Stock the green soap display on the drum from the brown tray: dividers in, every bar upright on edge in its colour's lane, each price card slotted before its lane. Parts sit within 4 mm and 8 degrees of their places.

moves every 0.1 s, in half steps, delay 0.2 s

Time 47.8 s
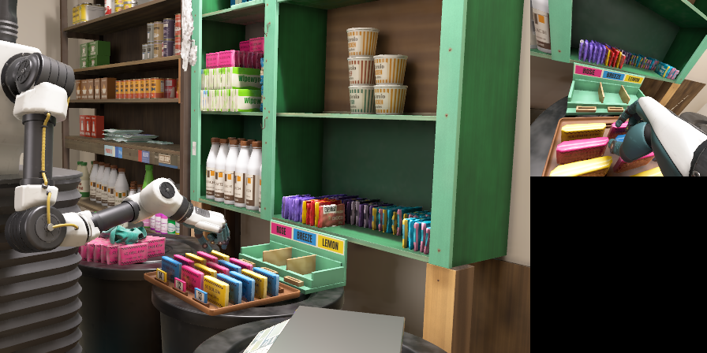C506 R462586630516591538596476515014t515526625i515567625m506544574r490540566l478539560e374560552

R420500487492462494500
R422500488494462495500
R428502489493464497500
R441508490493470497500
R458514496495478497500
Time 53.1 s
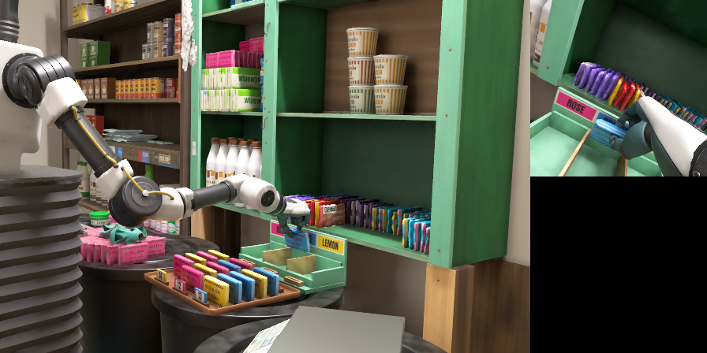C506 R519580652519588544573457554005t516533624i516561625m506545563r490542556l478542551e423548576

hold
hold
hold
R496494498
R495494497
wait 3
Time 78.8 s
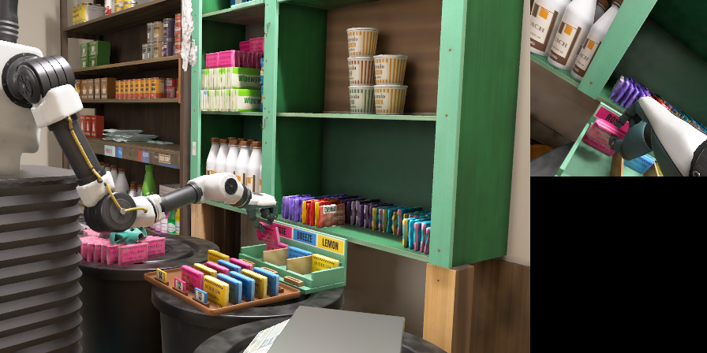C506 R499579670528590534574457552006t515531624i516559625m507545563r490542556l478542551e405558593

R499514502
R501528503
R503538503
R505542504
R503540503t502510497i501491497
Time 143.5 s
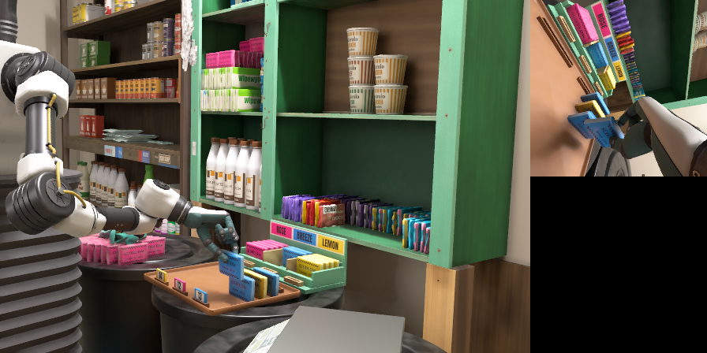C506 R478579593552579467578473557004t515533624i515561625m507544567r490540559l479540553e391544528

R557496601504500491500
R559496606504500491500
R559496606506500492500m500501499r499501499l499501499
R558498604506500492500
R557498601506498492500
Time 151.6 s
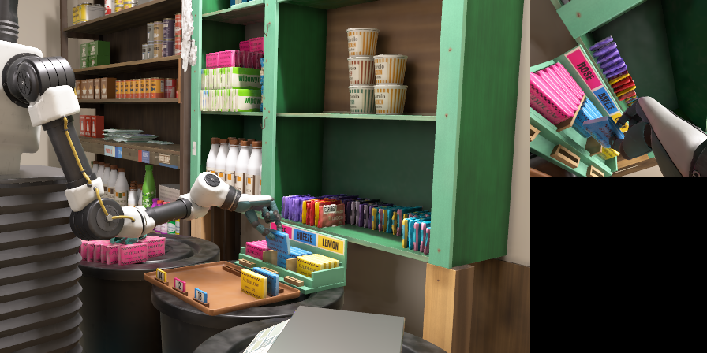C506 R506579643558580484573458553005t515532624i516560625m507545563r490542556l478542551e401560587

hold
hold
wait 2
R497494497
hold
hold
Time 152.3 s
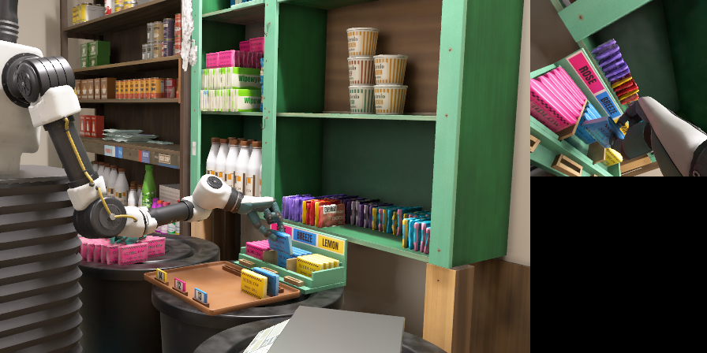C506 R507579644558580484573458553005t515532624i516560625m507545563r490542556l478542551e401560587

hold
R497500501499502497500
R497504501500504496500
R499512502
R499520502
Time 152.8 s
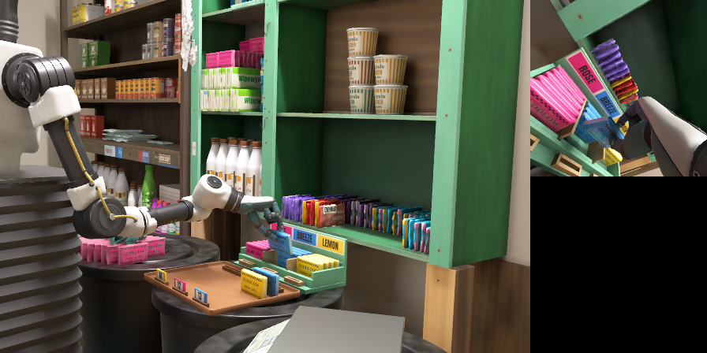C506 R506580644558580484573457553005t515532624i516560625m507545563r490542556l478542551e400560587

R501532503
R503540503
R503540503
R503534503
R501522503
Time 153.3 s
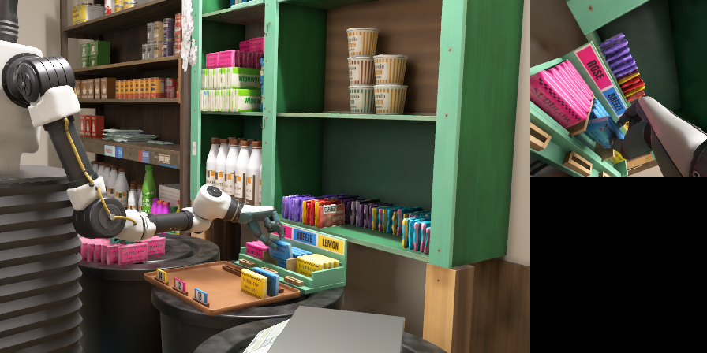C506 R507588644559579483573456552005t515532624i516560625m507545563r490542556l478542551e401560588

R501512503t502511497i502490497r500501500
R500504500t500504499i500497499
R502500501t500499500i500501500r500499500
Rt499497500i499503500r500499500
R499494502t500497500i500503500
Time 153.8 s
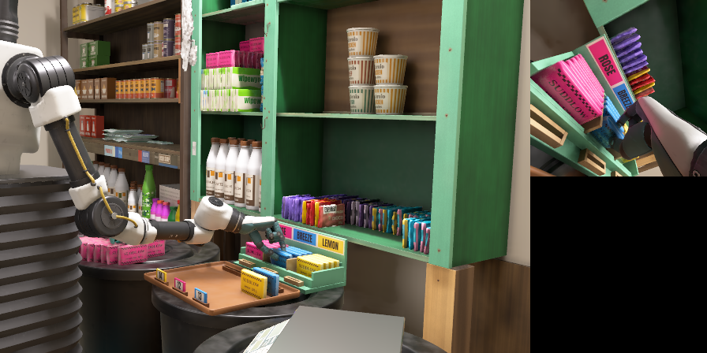C506 R508593645559579483573456552007t516531624i516561625m507545563r490543556l478542551e402560589

R496488500
R496482500t500500499
R496476498t500501500
R498472499t500499500i500503500m500500501
R495464497t500498500m500500503r500498502l501498502
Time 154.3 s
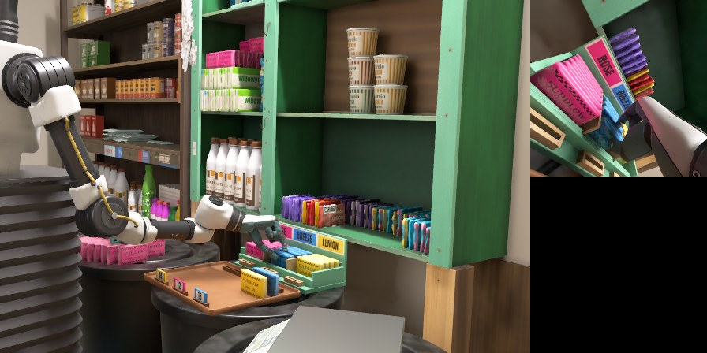C506 R508591645559579484573456552011t515529624i516564625m507545563r490542556l478541551e401560589

R491460491t500498500m500499507r500499506l501498505
R486470474499500502500m500499504l500498505
R481484456500498504500m500500502r500500503
R472494432500498509500m500499504r500500502l500500502
R467500410499498513500r500500502
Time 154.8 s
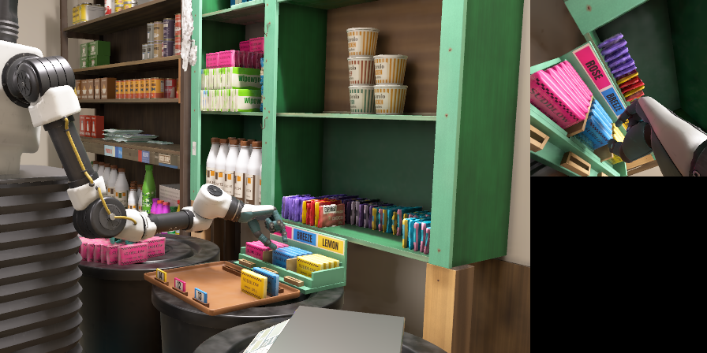C506 R507584642558580484574457552013t515527624i516567625m507544569r491540562l478539556e400561584

R462502397498498514500l501500502
R460504391500496515500m500500502r499500502
R460502391500496515500r499500502l500500502
R459504393498496514500r500500502
R463506408498498514500l500500501
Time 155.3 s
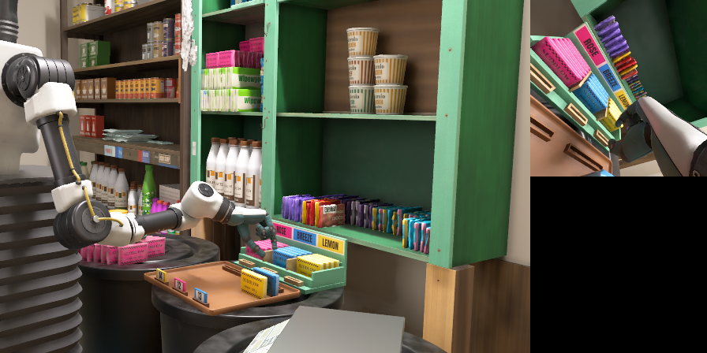C506 R498586618549586485576466555013t515527624i516567625m507543573r490540564l479539558e398556552

R469512424499498513500r500500501
R480514449
R489514471498500504500
R494508489499500502500
hold
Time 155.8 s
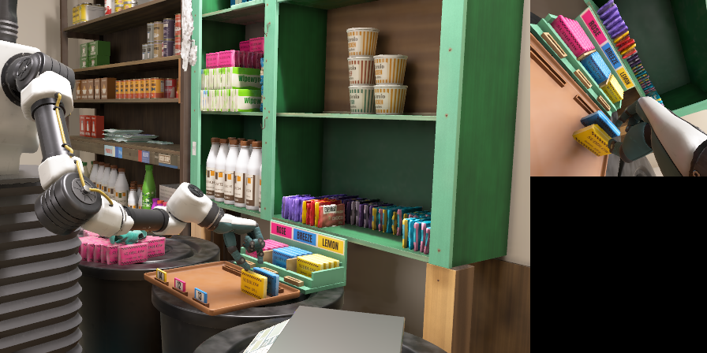C506 R490589598541590486578473557013t515527624i516567625m507543574r490540566l479539559e401541529

hold
hold
hold
R499498502
R500498504
hold
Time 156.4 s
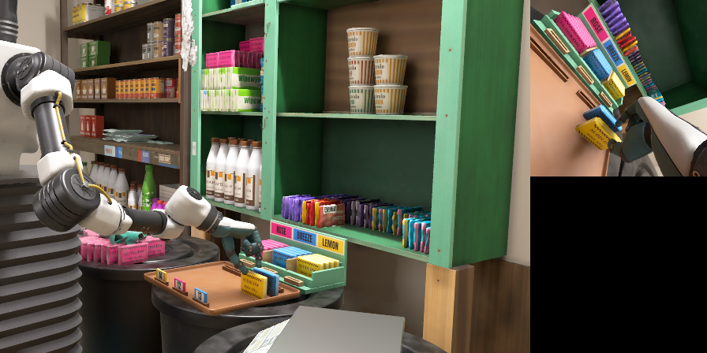C506 R490590597541590485578474557013t515527624i516567625m507543574r490540566l479539559e401541529

hold
hold
R499502502
R499508502
R501518503
R501522503t500504500i500495500
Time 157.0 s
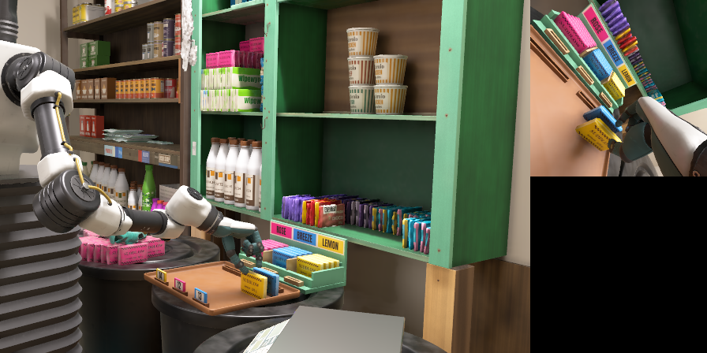C506 R490591598541590485578474557013t515527624i516567625m507543574r490540566l479539559e401542530

R501520503
R499512502t500504500i500495500
Rt500504500i500494500
R497500501i500499500
Rt500501500i500496499
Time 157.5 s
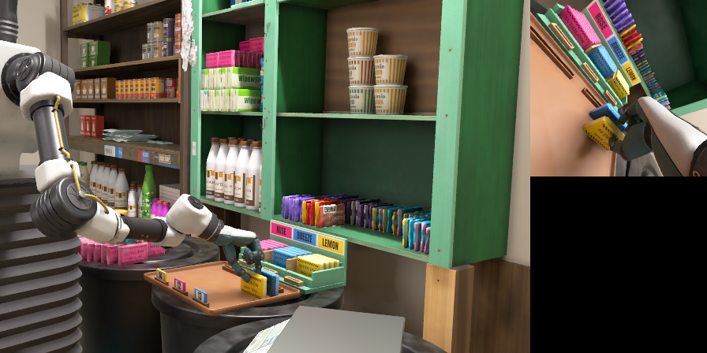C506 R490596598541590485578474557007t515531624i516562626m507543574r490540566l479539559e398546533

R500498500t501507498i502491497m500501499r500500498l500500499
Rt501512496i502485495m500500497r500500497l501500497
R500496500t501513496m500500497
R499484502t501514496i502485495m500500497r500500497l501501497
R501466503m500500497r500500497
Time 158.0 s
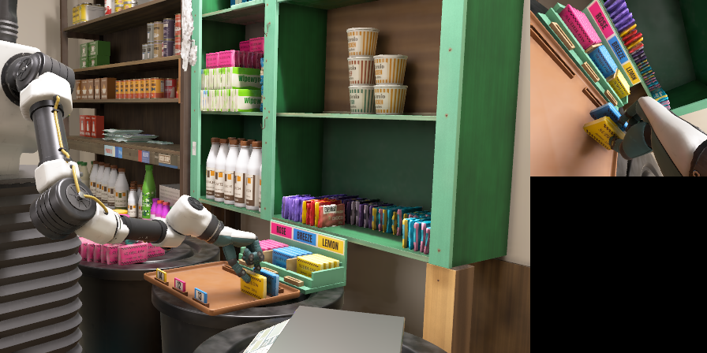C506 R490596598541590485578474557005t515532624i516560625m507544572r490540564l479539558e398546533

R509436509m500500497l501500498
R518416517i502487495m500500497r500500497l500500498
R539420535503500499500
R561440550m500500497r500501497l500500498
R581466564502502496500
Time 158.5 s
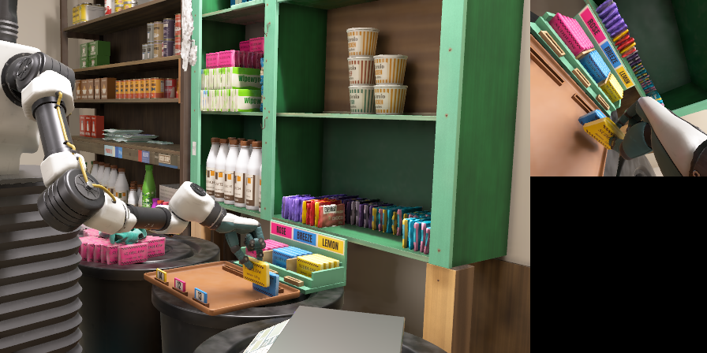C506 R493583600541590485578474557005t515531624i516559625m507544567r490540560l479540554e407539531

R587484569i502487496m500500497r500501498l500501498
R585494570503500495500
R578496565
R559502549502500496500m500501499r499501499l500501499
R540506534502500496500
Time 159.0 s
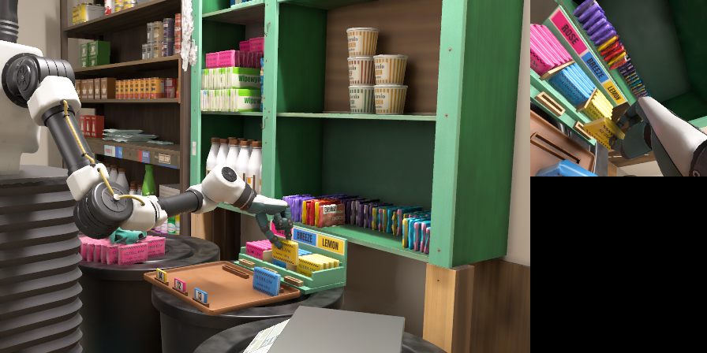C506 R514578616543589487578471556005t515531624i516559625m507544564r490541557l478541552e415551560

R517506516
hold
hold
hold
hold
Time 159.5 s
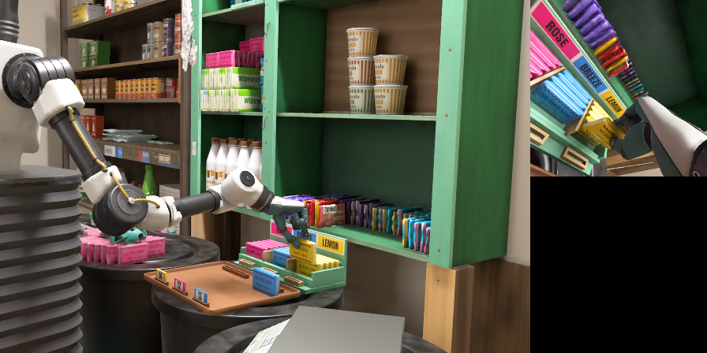C506 R521579622544589488577470556006t515531624i516559625m507545563r490542556l478542551e417552568

R498496499
hold
R499494497
R497494497
hold
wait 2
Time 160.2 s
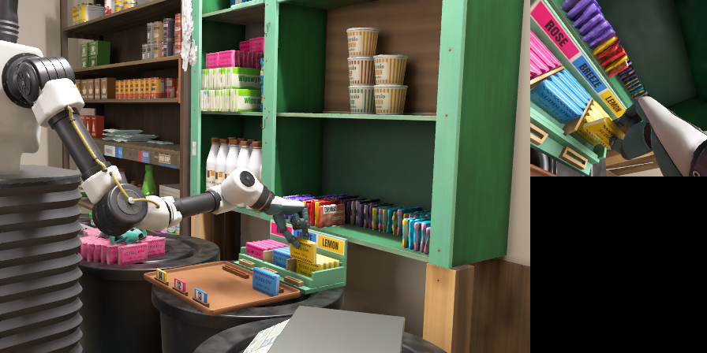C506 R521579622544589488577469556006t515531624i516559625m507545563r490542556l478542551e417552567

R497498501500502500500
R497502503498504499500t502515495r500501500
R498510504498504499500
R500516504
R501524503
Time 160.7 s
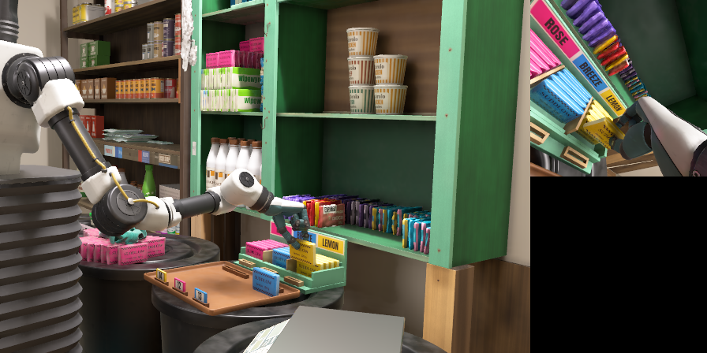C506 R521581622544589486578470554005t515532624i516560625m507545563r490543556l478542551e416552569

R499526502
R498530499
R498530499t501511497i502490497
R498524499t500504499i500497499
R497516501t500499500i500501500
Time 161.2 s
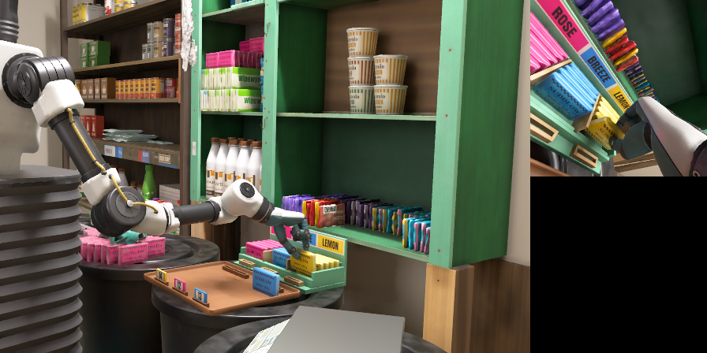C506 R522589623544589486579470554006t516532624i516560626m507545563r490543556l478542551e415553572

Rt500497500i499503500
R497502501t500496500i499505500
R498498499
R498494499t500499500
R496478498i500502500
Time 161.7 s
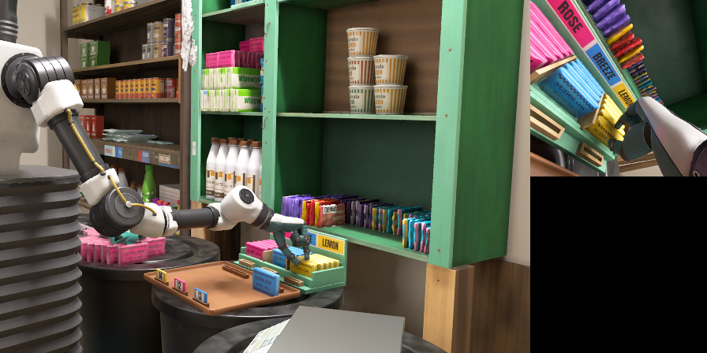C506 R522591623544589486578469554012t515527624i515564625m507545563r490543556l478542551e415554573

R493462497t500499500i500503500m500500502r500499502l500499501
R485460489501500503500t500499500i500502500m500498504l500499504
R474472479504498506500m499499507r500498506l500499503
R458488463509494509500m499500504r500499504l501499505
R442500449512492512500m500500502l501500503
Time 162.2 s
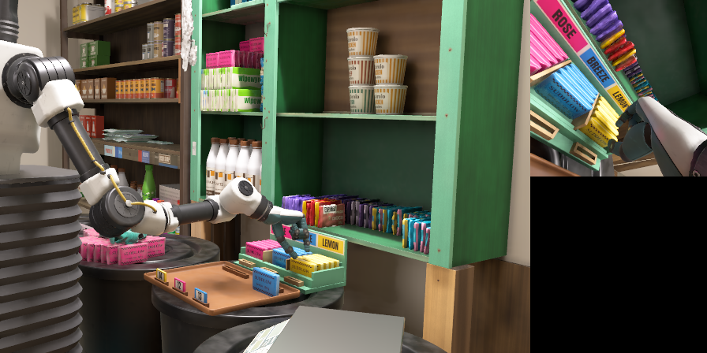C506 R519585621542590487579470554014t515526624i515567626m507543567r490541559l478540554e415553567

R426506435515490516500m500500502r500500502l500500503
R421508433517488516500r500500502l500500502
R428514441515490516500m500500502r500500502
R445518457512492512500m500500502r500500502l501500501
R466516473507494508500m500500502r500500502l501500501
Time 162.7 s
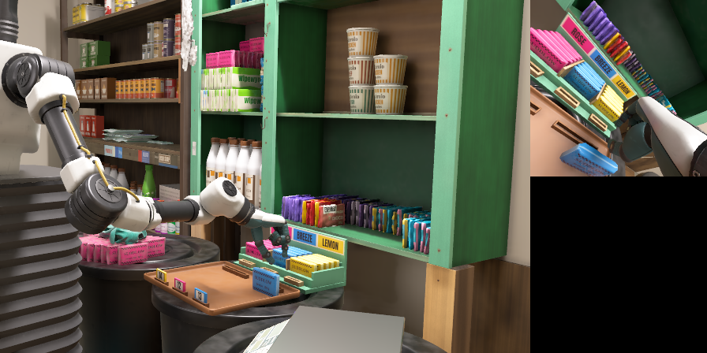C506 R502587606532595501577473557014t515526624i515568626m506543571r490541564l478540558e412540535

R484510488505498504500m500500502
R494504495501500503500m500500502l500499501
hold
Rm500501501
hold
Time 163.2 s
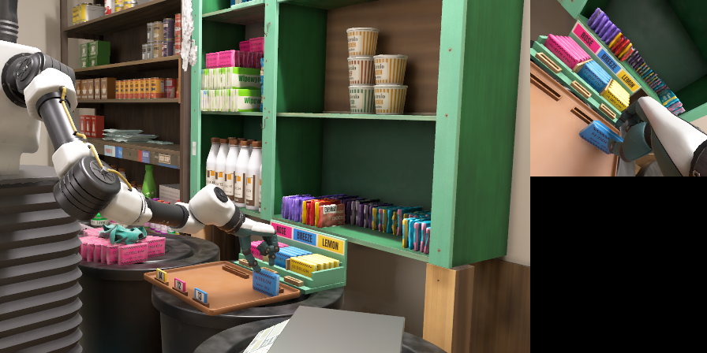C506 R497590603528596506577474558014t515526624i515568626m507543574r490541565l478539560e411534528

hold
hold
R499496502
R498496504
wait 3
R500502500
R500508500
R499518502
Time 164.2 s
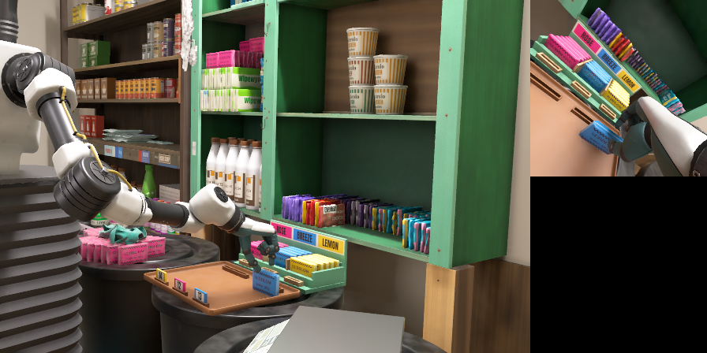C506 R498590603528596506577474558014t515526624i515568626m507544574r490541565l478539560e411535529

R499522502500498500500t500505500i501494500
R499520502
R499512502i500494500
Rt500504500i500494500
Rt500502500i500499500
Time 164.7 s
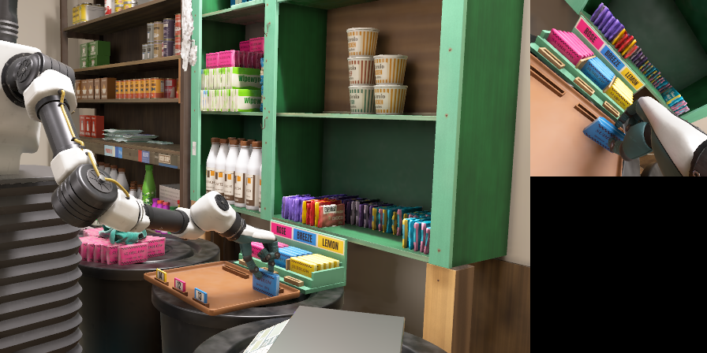C506 R498595603528596506577474559008t515530624i516563626m507544574r490541565l478539560e409540532

Rt500505499i501494498
Rt501510497i502489496m500500497r500500497l501501498
Rt501514495i502485494
R497494501i502486495m500500497r500500497l501501497
R498482504498500504500t501515495i502486495m500500497r500500497
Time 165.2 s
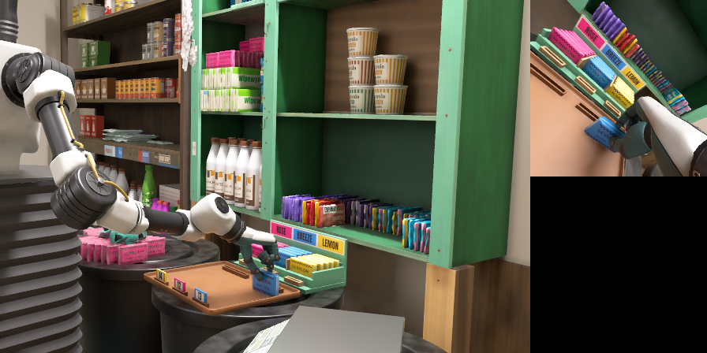C506 R498596603528596506577474559005t515532624i516560625m507544572r490541564l479539558e408540532

R502464510495500506500i502487496m500500497l500500498
R506436529491500509500m500500497r500500497l500500498
R510418551491500511500
R514420579495502506500m500500497r500501497l500501498
R517440598501502498500
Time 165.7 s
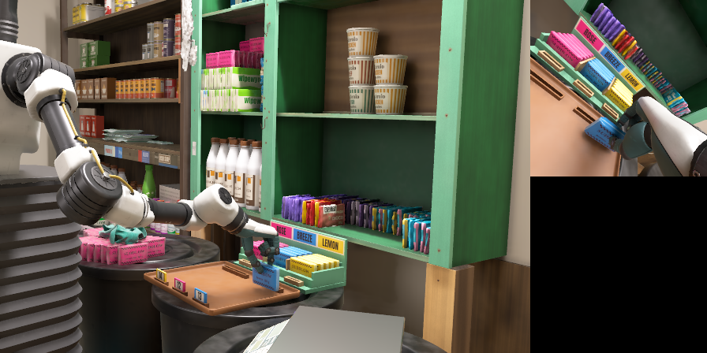C506 R499588607523597502578480559005t515532624i516560625m507544568r490541560l479540555e415537534

R517466611506502492500m500500497r500501498l500501498
R519484612510502487500
R517496602510504487500m500501497r500501498l500501498
R514500585509504486500
R506502558
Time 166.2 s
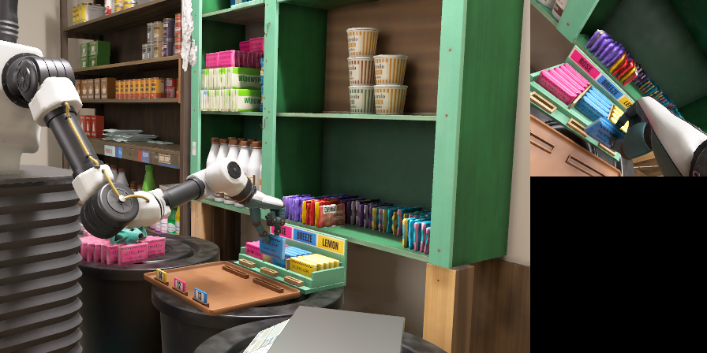C506 R504578632526596505578476557005t515532624i516560625m507544564r490542557l478541552e413554567

R502504534504500495500
R500502515
R498498504501500498500
R498496499501500498500
hold
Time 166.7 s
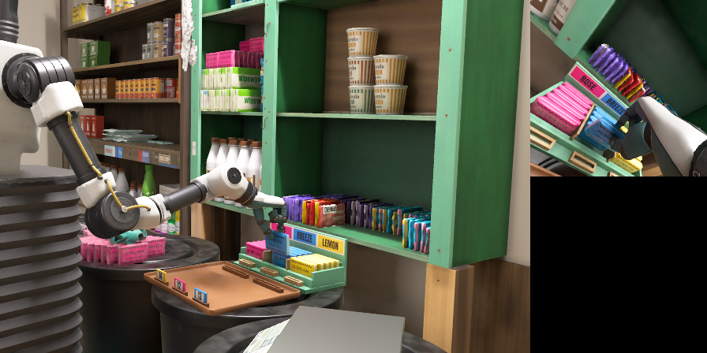C506 R506579643531595508578470555006t515532624i516560625m507545562r490542556l478542551e410556577

hold
R498500499501500498500
R498506499500500496500
R499516502
R499520502
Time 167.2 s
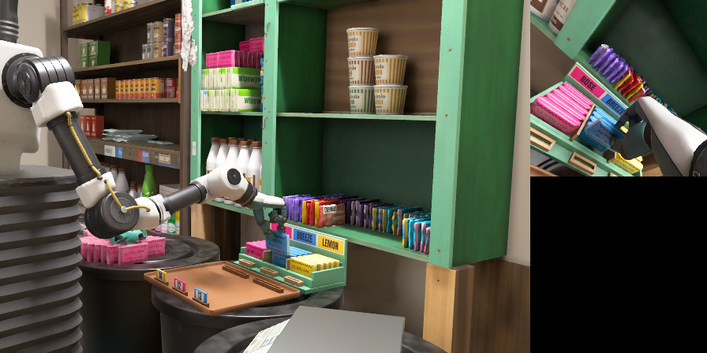C506 R506580643532594508577469555006t515532624i516560625m507545562r490542556l478542551e410557577

R501524503
R500526500
R500526500
R497526501t501511497i502490497r500501500
R497522501t500504499i500496499r500501500
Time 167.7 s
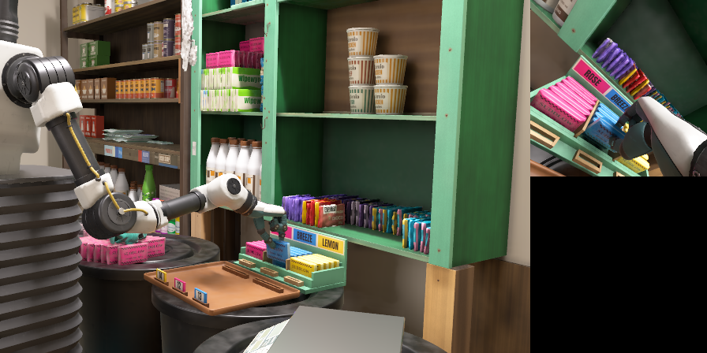C506 R506586644533594508577468555006t515532624i516560625m507545562r490542556l478542551e408557578

R497514501t500499500i500501500r500499500
Rt500497500i499503500r500499500
R498500499t500497500i499504500
R498498499i500504500
R498492499t500499500
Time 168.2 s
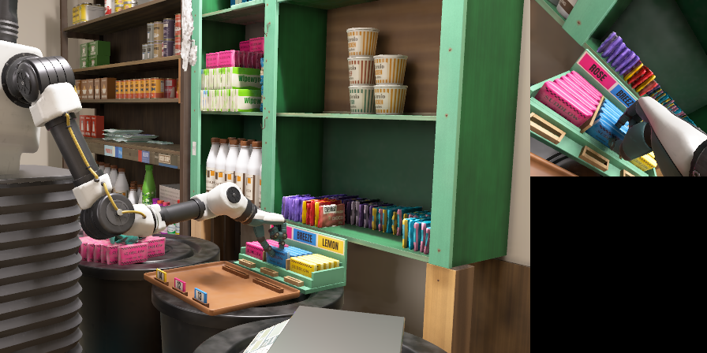C506 R506591644534594508577467555009t515529624i515562625m507545562r490542556l478542551e407558579

R496476498i500502500
R493462497t500506500i500496500m499498512r500498510l501497509
R484462492502500501500t500505499i500496499m499498511l501497508
R470472488503500503500t500504500i500496500m500499509l501498507
R448486483505498504500t500503499i500497499l500500502
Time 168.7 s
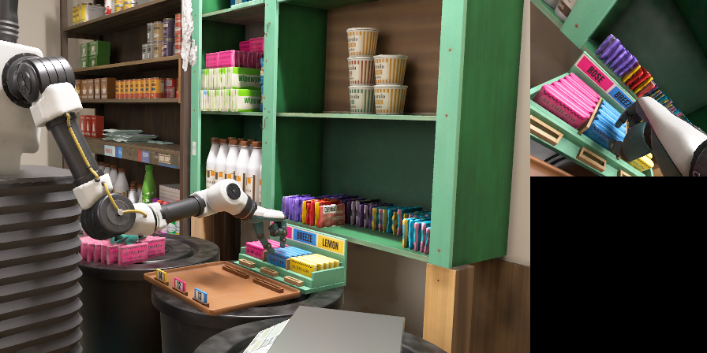C506 R506586643534594508577468555008t515530624i515563625m506543569r490540561l479540556e408558577

R427498477506496507500t501507498i501492498m500501499r500501498l500500498
R403506471508496510500t500501500i500499500m500501501r499500500l500501500
R393504469510496511500t500504499i500496499m500500499r500500499l500500499
R388506466510496511500t500497501i500503501m500500501r500500501l500500501
R386508465510494511500t500504499i500496499m500500499r500500499l500500499
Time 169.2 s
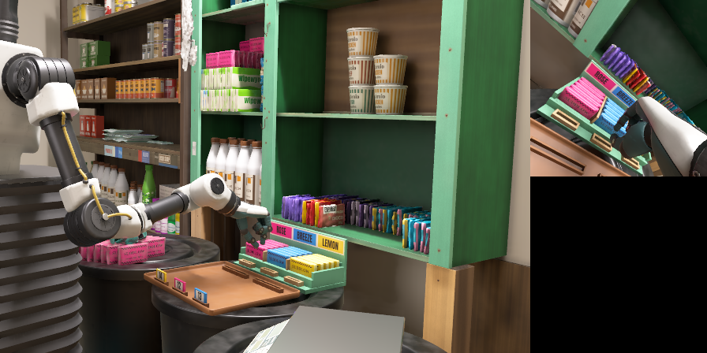C506 R489585638528595514578469555000t516536623i516557624m506544573r490540565l479539559e397559562

R388508466512494512500t500498501i500502501m500500501r500500501l500500501
R388508466511494514500t500503499i500497499m500500499r500500499l501500499
R387508468509496513500t499496501i499504501m500500501r500500501l501500501
R385510467509496513500r500500501
R389510469512494512500l500500501
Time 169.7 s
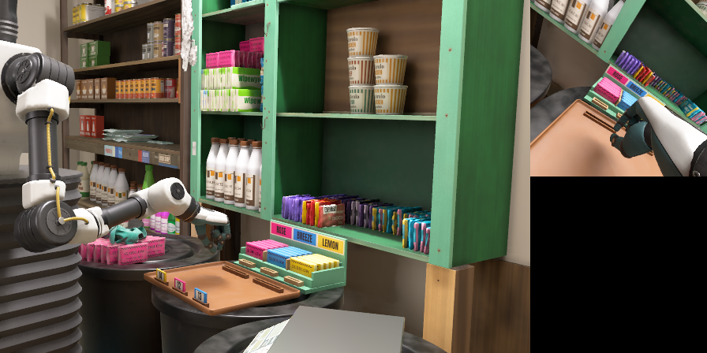C506 R460587630517596524578472556000t515537623i516556624m507544573r490540565l479539559e378556544

R393510469510494511500
R411514472508496510500
R432520480507498508500
R459526490504498506500
R478526496
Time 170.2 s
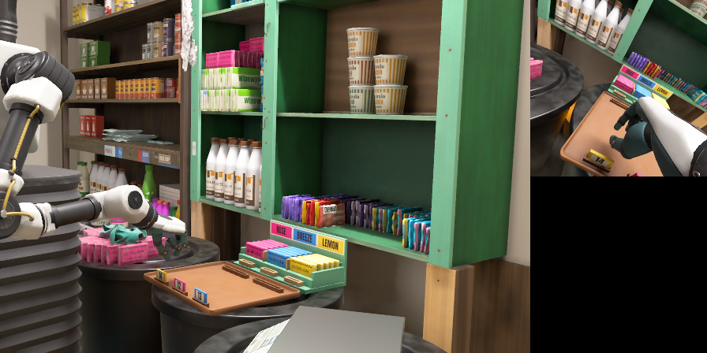C506 R434591622508594532579474556003t515533624i516559625m507544574r490540566l479539559e355549534

R493518501
R497510501
hold
R499500502
hold
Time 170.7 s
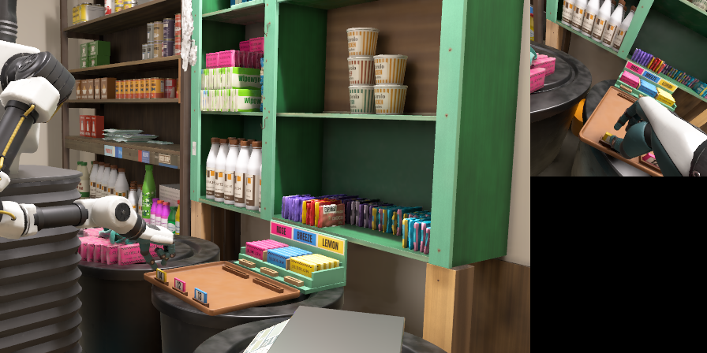C506 R430596621506594533579475556003t515533624i516560625m507544574r490540566l479539559e352548535

hold
hold
hold
R501500503
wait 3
R499500502
R499506502
R499514502
